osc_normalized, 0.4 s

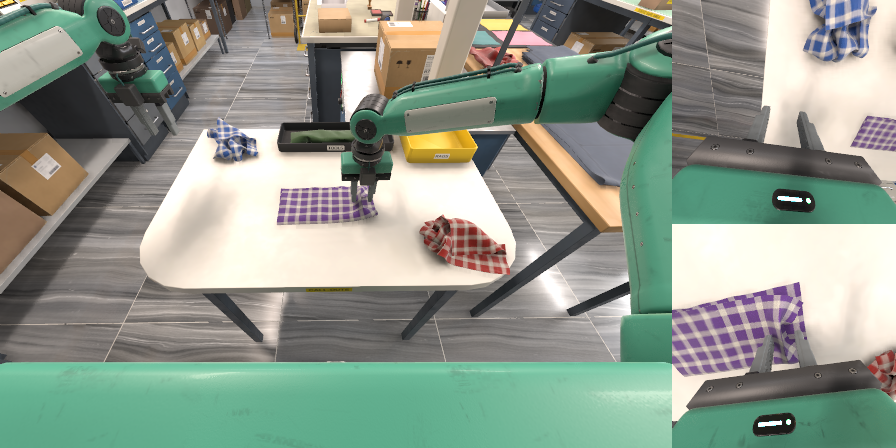R 574 -66 31, -1 0 -100, 4 -100 0, 31. L 672 415 160, 0 0 -100, 0 -100 0, 41. Base. Head 0 52. Camera 131 1 488, 61 0 -79, 0 -100 0

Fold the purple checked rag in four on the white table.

[-0.004, 0.004, -0.039, 0.000, 0.000, 0.000, 0.43, 0.000, 0.000, 0.000, 0.000, 0.000, 0.000, 0.26, 0.000, 0.000, 0.000, 0.000, 0.000]
